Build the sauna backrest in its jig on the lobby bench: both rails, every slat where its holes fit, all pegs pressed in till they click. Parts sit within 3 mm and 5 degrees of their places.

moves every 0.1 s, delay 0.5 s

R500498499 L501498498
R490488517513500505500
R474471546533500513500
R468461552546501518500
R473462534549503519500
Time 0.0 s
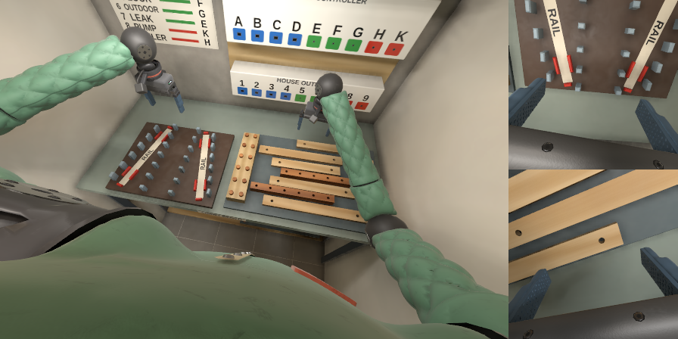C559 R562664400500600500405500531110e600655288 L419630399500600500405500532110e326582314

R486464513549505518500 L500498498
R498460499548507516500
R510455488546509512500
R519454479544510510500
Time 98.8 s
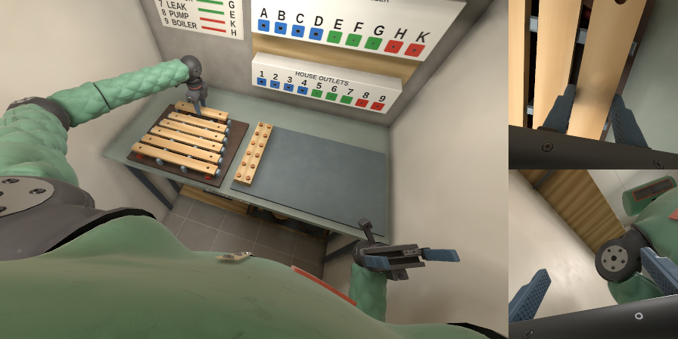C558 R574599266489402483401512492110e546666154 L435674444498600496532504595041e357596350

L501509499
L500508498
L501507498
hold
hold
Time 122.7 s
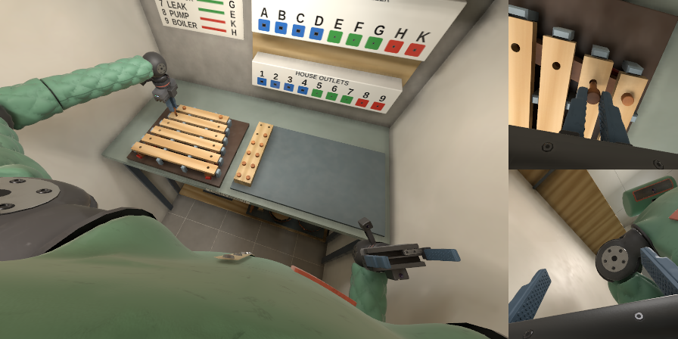C558 R575598266489402483401512492110e546666155 L404669440500600500533500595015e339584336

L501516498
hold
L500503499
L500499499
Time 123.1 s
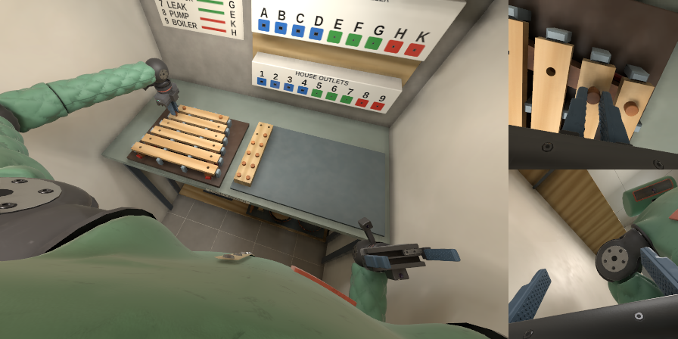C558 R574599266489402483401512492110e546666155 L403675441500600500532500595015e340587337

hold
L500498499
hold
hold
L500498499500500500516
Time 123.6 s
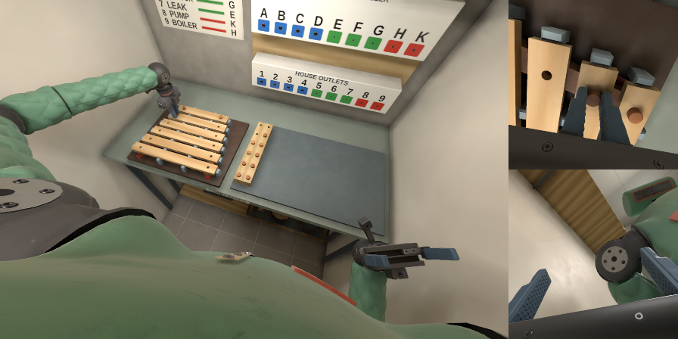C558 R574599266489402483401512492110e546666155 L404678441500600500533500595016e341588337

hold
hold
L501498498
hold
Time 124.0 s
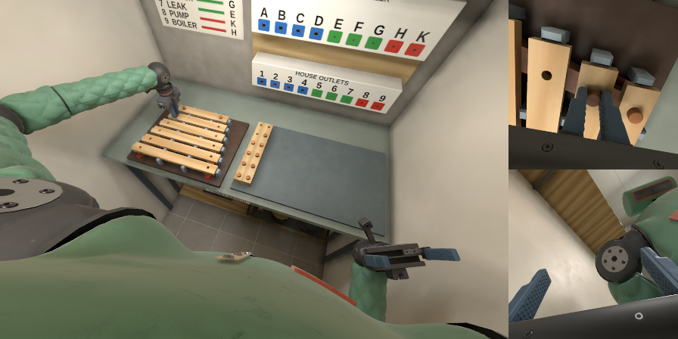C558 R574598266489402483401512492110e546666155 L404678441500600500533500595016e341588336

hold
hold
hold
L501494499
L502486499
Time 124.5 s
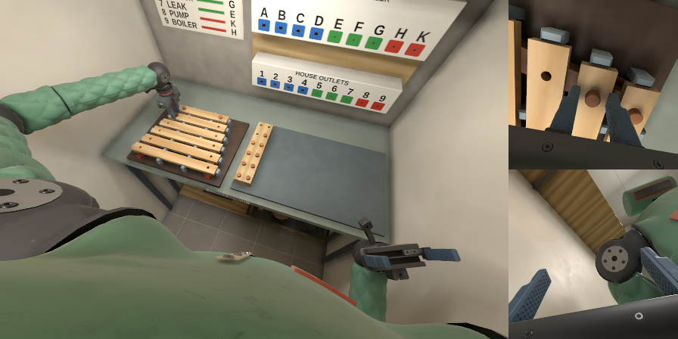C558 R575598266489402483401512492110e546666154 L404678440500600500533500595032e341588336

L513480496
L532479490
L550485486
L561492483e518512516
L565498482e522515518
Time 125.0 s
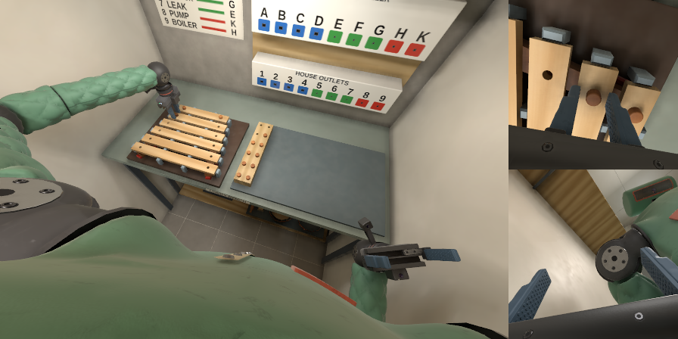C558 R575598266489402483401512492110e546666154 L404676440500600500533500595032e341587336

L565499482
L566500481
L566500481
L566499481
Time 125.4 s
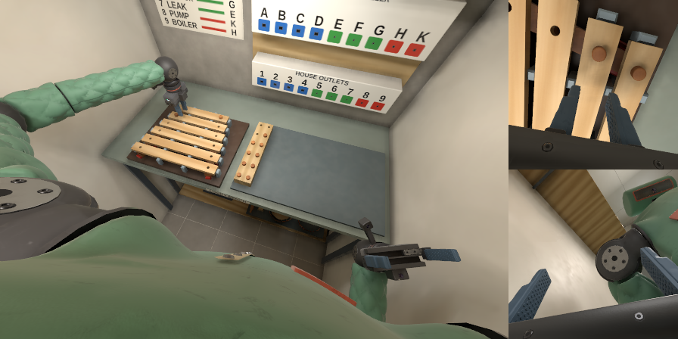C558 R575598266489402483401512492110e546666155 L422670436500600500533500595032e344589340

L567499481
L565500481e537520521
L566500481e540519521
L566499481e543520521
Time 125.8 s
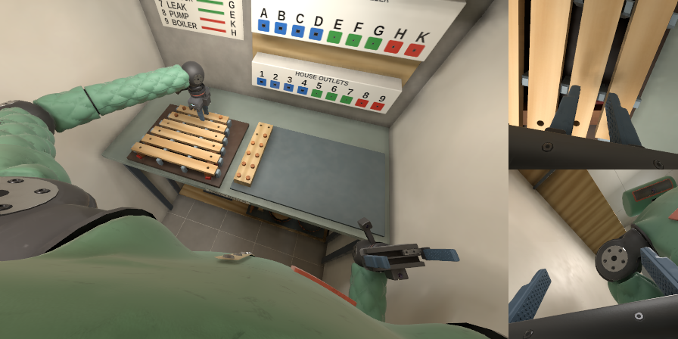C558 R574599266489402483401512492110e546666154 L448671428500600500533500595032e354597346

L566499481e545521519
L564500482e547520518
L564501482e549518517
L553507485
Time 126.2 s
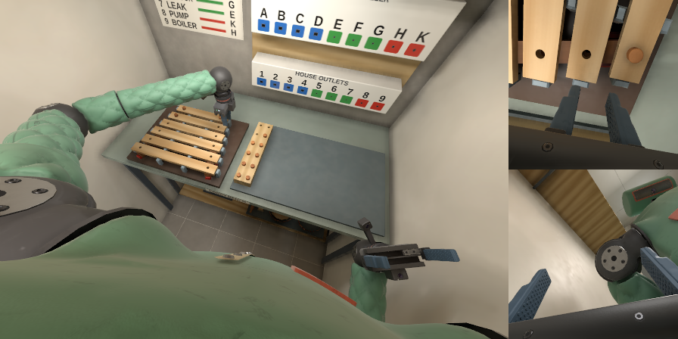C558 R574599266489402483401512492110e546666154 L475671421500600500533500595032e368605355

L538515488
L520518493
L508518496
L502513498
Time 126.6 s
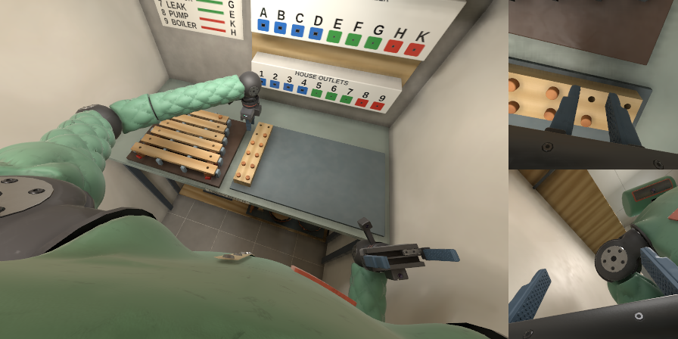C558 R574599266489402483401512492110e545666154 L501672414500600500532500595032e386613362

hold
hold
hold
L501498499500500500468
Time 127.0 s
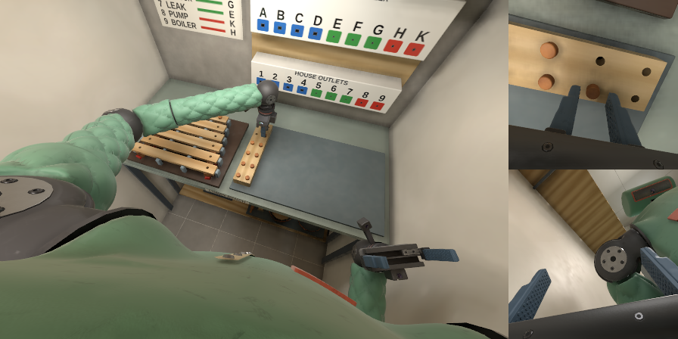C558 R573598266489402483401512492110e545666154 L512679411500600500533500595032e395618363

hold
L500499499
hold
hold
hold
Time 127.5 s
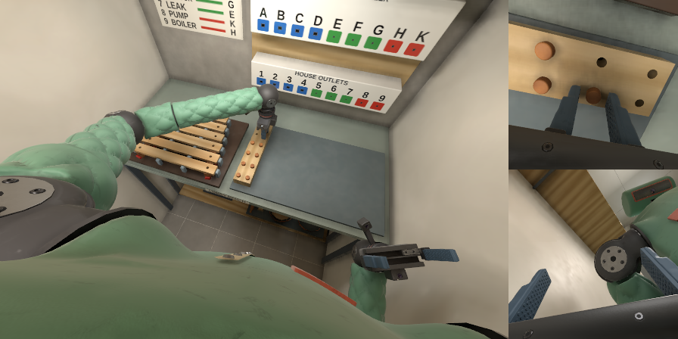C558 R574599266489402483401512492110e545666154 L512681411500600500533500595032e395619363

hold
hold
hold
hold
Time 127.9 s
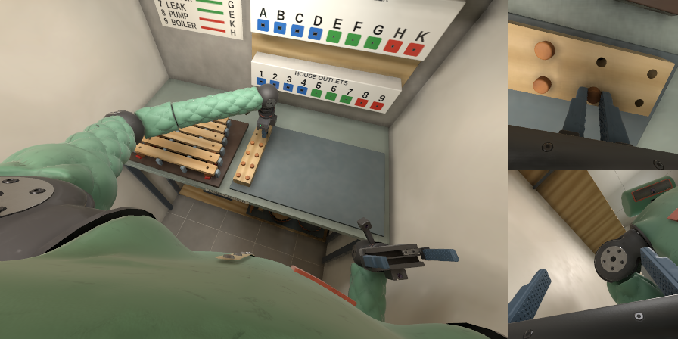C558 R573599266489402483401512492110e545666154 L512681411500600500533500595015e395619363

L500494499
L500486499
L500473499
L501462499
L488458501
L466464506
L445477510
L434489512
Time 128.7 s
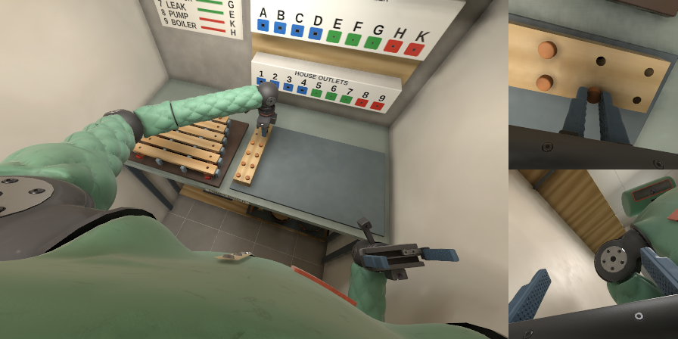C558 R573598266489402483401512492110e545666154 L511676411500600500533500595015e395617363

L432498512
L433500512
L436501511
L439502511e462479480
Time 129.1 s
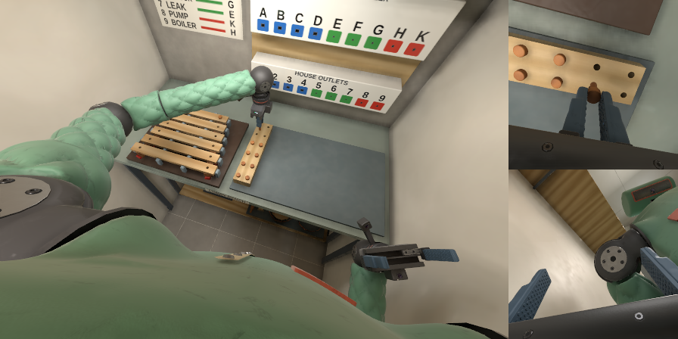C558 R573599266489402483401512492110e544666154 L499662414500600500533500595015e383609362

L453505508
L470509505
L486510502
L496504501
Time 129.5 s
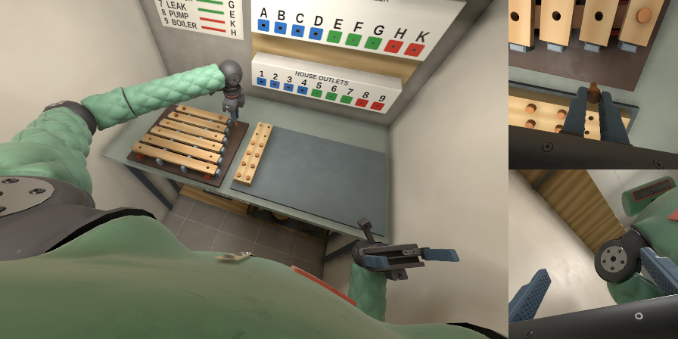C558 R574598266489402483401512492110e546666154 L471663419500600500533500595015e364602353

L500500499
hold
hold
hold
